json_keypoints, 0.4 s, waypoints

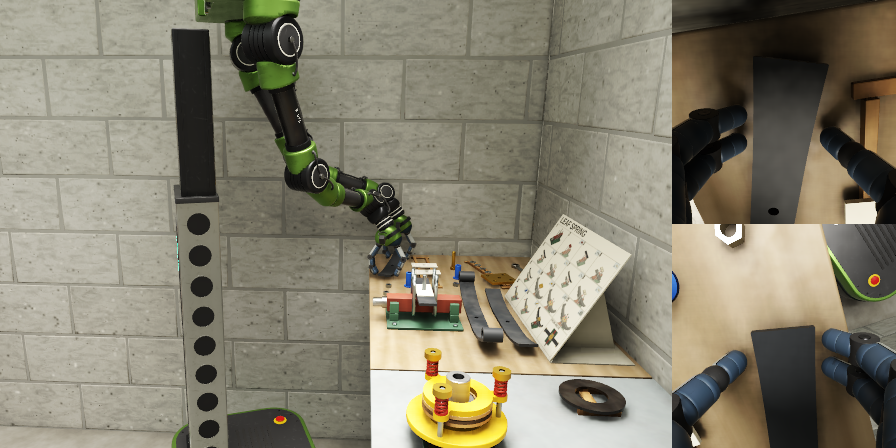R 493 -31 865, -9 -10 -99, -83 56 2, 55, tips 0 -36 146, 12 36 147, -12 35 147. L 613 148 862, -2 2 -100, 83 -55 -3, 53, tips 0 36 145, 12 -35 147, -12 -35 147. Base. Camera -185 -1644 1435, 29 93 -23, 96 -29 1
{"right": {"points": [504.0, -18.8, 983.9, 524.0, -52.0, 864.3, 462.0, -10.3, 865.7], "thumb": [0.0, -36.4, 145.8], "index": [11.5, 35.6, 146.5], "middle": [-11.5, 35.3, 146.7]}, "left": {"points": [616.2, 145.7, 981.5, 644.0, 127.3, 860.5, 582.8, 167.8, 862.5], "thumb": [0.0, 35.6, 145.5], "index": [11.5, -35.0, 146.5], "middle": [-11.5, -34.8, 146.6]}, "base": [0.0, 0.0, 0.000]}

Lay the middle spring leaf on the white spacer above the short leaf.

{"right": {"points": [503.4, -18.8, 975.4, 522.8, -52.0, 855.7, 460.6, -10.1, 857.5], "thumb": [0.0, -36.6, 145.8], "index": [11.5, 35.9, 146.8]}, "left": {"points": [614.7, 146.3, 973.4, 642.5, 126.7, 852.7, 581.6, 167.6, 854.3], "thumb": [0.0, 35.7, 145.5], "index": [11.5, -35.5, 146.8], "middle": [-11.5, -34.7, 146.7]}, "base": [0.2, -0.5, 0.000]}
